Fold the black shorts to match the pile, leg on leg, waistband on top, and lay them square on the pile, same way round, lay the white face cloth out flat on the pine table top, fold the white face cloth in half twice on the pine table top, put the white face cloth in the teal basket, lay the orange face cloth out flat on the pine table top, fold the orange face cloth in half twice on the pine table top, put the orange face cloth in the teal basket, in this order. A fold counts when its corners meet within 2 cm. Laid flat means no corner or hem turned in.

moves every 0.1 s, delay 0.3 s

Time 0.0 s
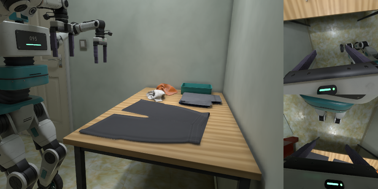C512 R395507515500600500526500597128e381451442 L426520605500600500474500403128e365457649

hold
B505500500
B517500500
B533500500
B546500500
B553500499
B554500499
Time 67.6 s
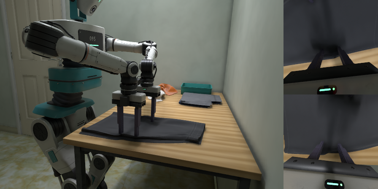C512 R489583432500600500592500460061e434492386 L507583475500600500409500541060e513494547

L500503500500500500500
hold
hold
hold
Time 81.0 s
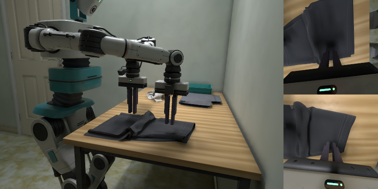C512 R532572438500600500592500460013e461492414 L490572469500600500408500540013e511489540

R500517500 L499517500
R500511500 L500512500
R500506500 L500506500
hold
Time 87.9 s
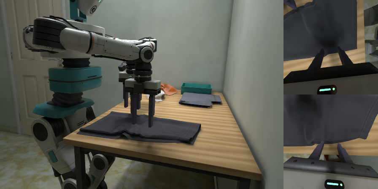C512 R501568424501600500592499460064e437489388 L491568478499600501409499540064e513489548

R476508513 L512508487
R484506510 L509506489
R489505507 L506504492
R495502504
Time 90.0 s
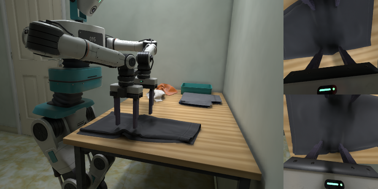C512 R486576439500600500591500460071e434492386 L504574477500600500408500540069e513492550

R499509498500500500497 L499507498
R497505493 L497506494
R495502489 L496504490
R494500487500500500509 L495503489
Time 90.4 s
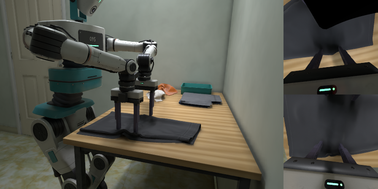C512 R486581439500600500591500460071e436494387 L504576478500600500409500540069e514493551

R495500487 L495503489
R497500491 L497506491
R498501494 L497509492
L498510496
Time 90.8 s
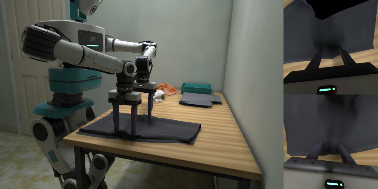C512 R484582435500600500591500460068e432495385 L502578474500600501409500540069e513495547

R499501499 L499507498
L500504499
hold
hold
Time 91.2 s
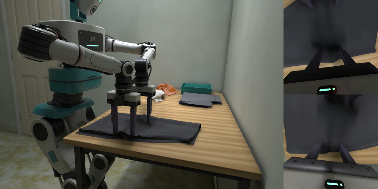C512 R484582433500600500591500460070e430494384 L501582471500600501409500540069e511497543

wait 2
R500502499 L500501500
L500502500
R500502500 L500503500
R500503500
hold
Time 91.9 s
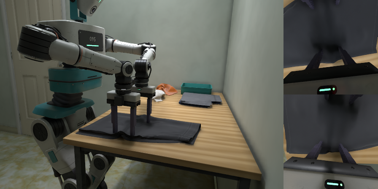C512 R483582433500600500591500460070e430495384 L501582471500600500409500540069e511497543

R498503500500500500493 L499502500500500500495
R496503501 L497503501
R495503501500500501490 L495503502500500501490
R495503501500500501495 L495503502
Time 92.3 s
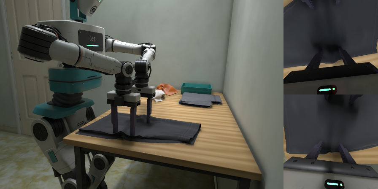C512 R484583433500600500591500460070e430495384 L501583471500600500408500540069e511498543

R496503501500500500491 L495503502500500500493
R495503501 L495503502
R495503501500500501495 L496503502501500501494
R495503502 L495503502501500501500
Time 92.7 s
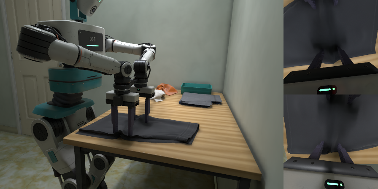C512 R482583433500600500591500460052e429495384 L500583472500600500408500540052e511498544

R496503502500500501494 L495503502500500500494
R495503502 L495503503
R495503502500499500494 L496504503501500501494
R495503502 L496503503501500501500
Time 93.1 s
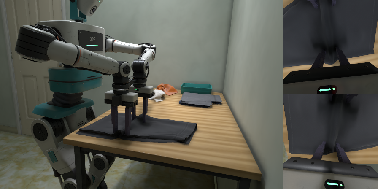C512 R481583434500600500591500459041e429495384 L498583472500600500408500540040e511498544

R496503501500500501493 L496503503500500501494
R495503502 L495504503
R496503502500500500494 L495503502501500500493
R495503501 L495503503
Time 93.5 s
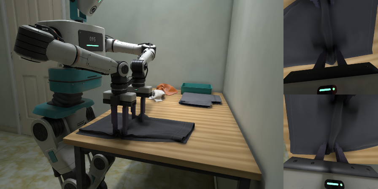C512 R479583434501600500592499460029e428495383 L497583473500600500408500540029e512498544

R495503501501500501493 L496503503501500501494
R495503502 L496503503
R495503502500500501493 L495504503500500501492
R495503502 L495504503
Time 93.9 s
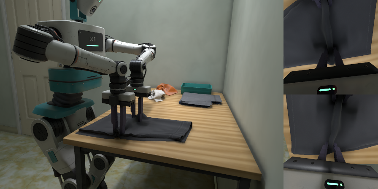C512 R478583435501600500592499460018e428495383 L496583473501600500408501540018e512498545

R496503501500500501495 L496503503501500500492
hold
L498504502
hold
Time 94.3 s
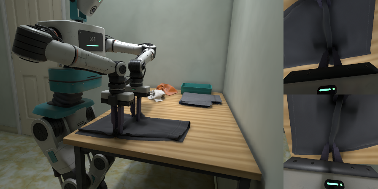C512 R477583436501600500592499460011e427495383 L495583474500600499408501540014e512498545

R498502500500500501494 L498504502501500501493
hold
R498503500500500501495
R498503500500500500495
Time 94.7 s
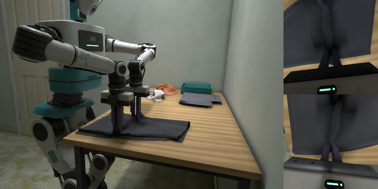C512 R477583436501600500592499460010e427495383 L495583474501600499408501540014e512498545

R498502500500500500495
hold
hold
R498503500
hold
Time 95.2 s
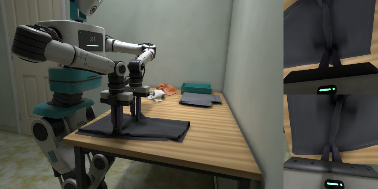C512 R477583436501600500592499460010e427495383 L495583474501600500408501540014e512498545

hold
R498499500 L498500502
R498494500 L498495502
R499487500500500501500 L500488501
R500481500 L501481500
R501476500 L501476500
R501473499 L501473500
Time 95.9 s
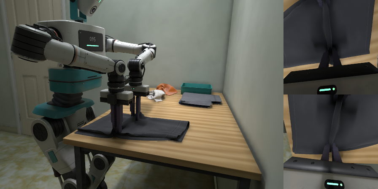C512 R476581436500600500592499460010e427495382 L494581474500600500408500540013e512498545

R502472500 L501472500
R502472500 L502471500
R502472499 L502471500e501483501
R502472499e500493500 L502472499e500482501
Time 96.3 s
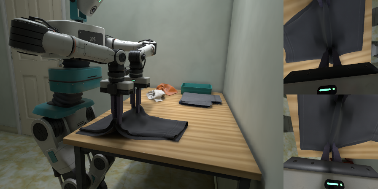C512 R477570436500600500592500460010e426490382 L495570474500600500408500540013e513493546

R503472499e499486500 L503472499
R503473499 L503472499
R505471499 L504472499
R505472499 L505472499
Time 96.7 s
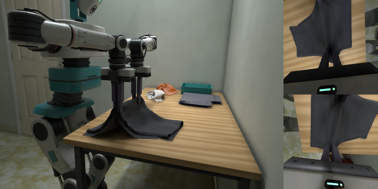C512 R478558436500600500592500460010e425486382 L495558474500600500408500540013e513486546

R506473498 L506472499
R506473498 L506473498e498484499
R507472498 L507473498e498484500
R506473498 L506472499e498487500
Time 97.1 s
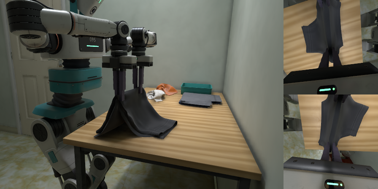C512 R480545435500600500592500460010e426479382 L497545473500600500408500540013e512480547

R506473499 L506472499e497487499
R506472499 L506473498e496485497
R506472498 L506472498
R506472498 L506472499
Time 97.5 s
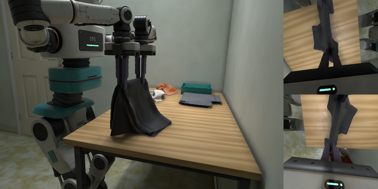C512 R482533434500600500592500460010e427474384 L500533472500600500408500540013e512474546

R505473499 L505472499
R505472499 L505472499
R505472498 L505472499
R505473498e501482507 L505473498e492480497
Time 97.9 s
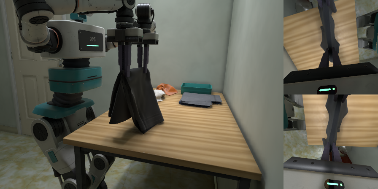C512 R485521433500600500592500460010e428469386 L503521472500600500408500540013e510468545

R505476499e499478508 L505476498e491477499
R504479499e499483507 L504479499e493482499
R503485499e500489505 L503484500
R502490499e499491504 L502489500
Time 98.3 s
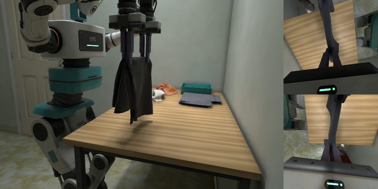C512 R487509433500600500592500460010e430463388 L505509471500600500408500540013e507461544

R501495500
R500498500 L501498500
hold
L500500500
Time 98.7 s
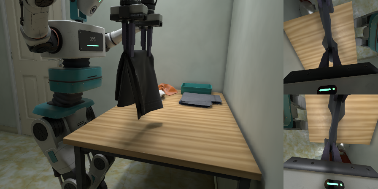C512 R488503432500600500592500460010e430457391 L506503471500600500408500540013e505456543

hold
hold
hold
hold
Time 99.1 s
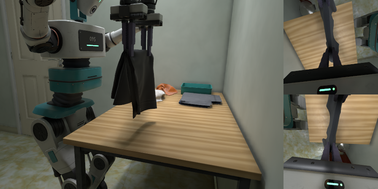C512 R488503432500600500592500460010e430457391 L506503471500600500408500540013e505456543

hold
hold
hold
hold
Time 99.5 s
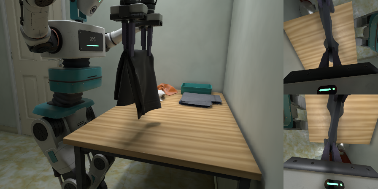C512 R488503432500600500592500460010e430457391 L506503471500600500408500540013e505456543

hold
hold
hold
hold
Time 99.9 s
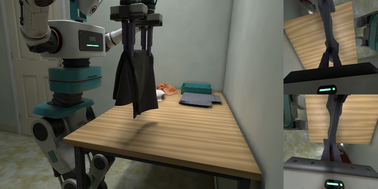C512 R488503432500600500592500460010e430457391 L506503471500600500408500540013e505456543

hold
hold
hold
hold
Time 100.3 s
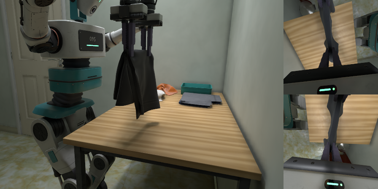C512 R488503432500600500592500460010e430457391 L506503471500600500408500540013e505456543

hold
hold
hold
hold
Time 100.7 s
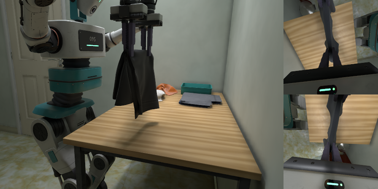C512 R488503432500600500592500460010e430457391 L506503471500600500408500540013e505456543

hold
hold
hold
hold
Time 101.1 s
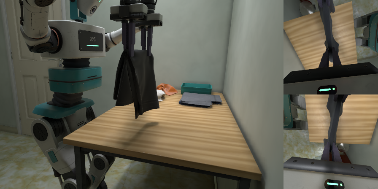C512 R488503432500600500592500460010e430457391 L506503471500600500408500540013e505456543

hold
hold
hold
hold
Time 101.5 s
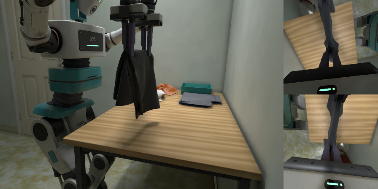C512 R488503432500600500592500460010e430457391 L506503471500600500408500540013e505456543

hold
hold
hold
hold
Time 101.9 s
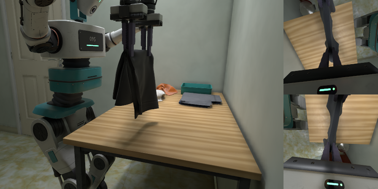C512 R488503432500600500592500460010e430457391 L506503471500600500408500540013e505456543

hold
hold
hold
hold
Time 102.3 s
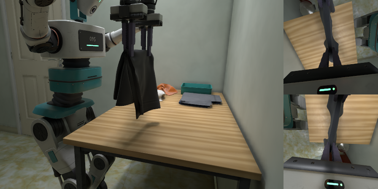C512 R488503432500600500592500460010e430457391 L506503471500600500408500540013e505456543

hold
hold
R501497500499500498500 L501497500499500498500
R502495499499500496500 L502495499498500496500
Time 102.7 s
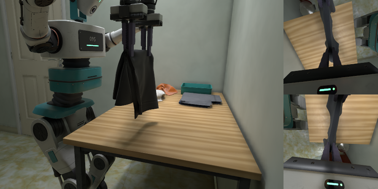C512 R488503432500600500592500460010e430457391 L506503471500600500408500540013e505456543

R504492499498500494500 L503492499497500494500
R505490498496500492500 L504490499497500492500
R506488499495500490500 L506488499496500490500
R507486499495500489500 L506486499495500489500
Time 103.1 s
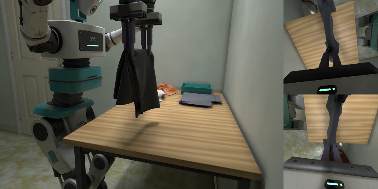C512 R489502432504600499592496460010e429456391 L507502470504600498408504540013e505455544

R507487498496500489500 L506487499495500489500
R506489498496500491500 L505489499496500491500
R504492498497500493500 L504492499498500493500
R503494499498500495500 L502494500499500496500
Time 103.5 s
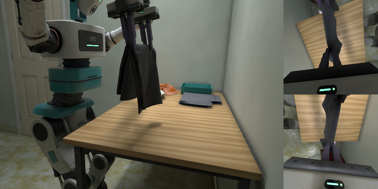C512 R492496432519598492590479461010e426454390 L509497470519598492410521539013e504452547

L501497500499500498500
R501499500
hold
hold
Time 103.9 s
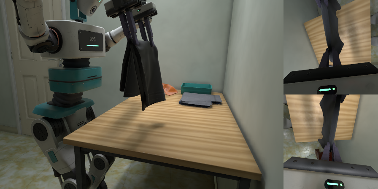C512 R494493431528595488587469462010e423453390 L511494469528595488413530538013e503449549

hold
hold
B496500499
B487500498
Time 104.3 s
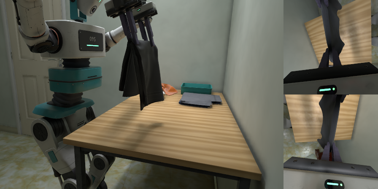C512 R494493431528595488587469462010e424453390 L511494470528595488413531538013e503449550

B475500496
R497498501 B463500493
B453500491
B445501490
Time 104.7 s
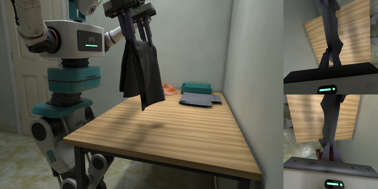C512 R491494432528595488587470461010e421453391 L508494470528595488413530539013e501449550

B440501489
B437501489
B436500488
B437500488
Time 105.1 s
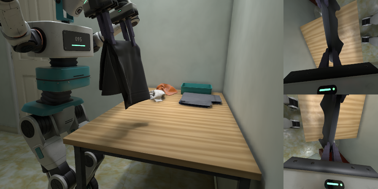C512 R468493437528595487586469459010e400453397 L486494475528595487414530541013e484449555

B440501489
B446501491
B454501492
B463500493
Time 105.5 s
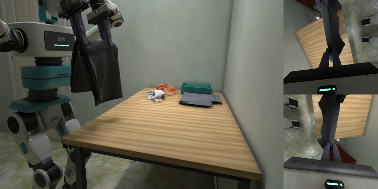C512 R439493446527595486584469456010e370453408 L459494483527595486416531544013e459449562

B474500495
B486500497
B496500501
B500500507
